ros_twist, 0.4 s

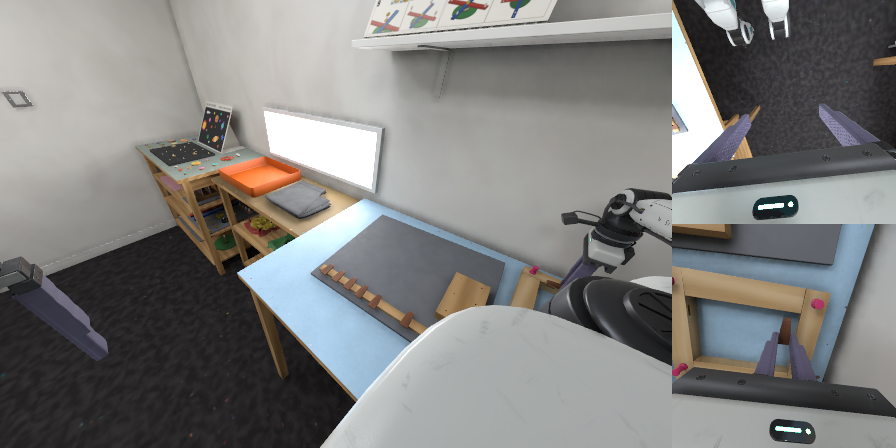R -29 -797 862, -1 -1 -100, 4 -100 1, 21. L 426 113 1087, 0 0 -100, 0 100 0, 128. Base. Head -45 35. Camera 132 -62 1356, 58 -58 -57, -71 -71 0

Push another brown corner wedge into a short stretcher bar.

right_twist: {linear: {x: 0.003, y: 0.002, z: -0.038}, angular: {x: 0.01, y: -0.01, z: 0.00}}
right_gripper: {position: 0.018}
left_twist: {linear: {x: 0.000, y: 0.000, z: 0.000}, angular: {x: 0.00, y: 0.00, z: 0.00}}
left_gripper: {position: 0.128}
cmd_vel: {linear: {x: 0.000, y: 0.000}, angular: {z: 0.000}}
head: {pan: 0.00, tilt: 0.00}
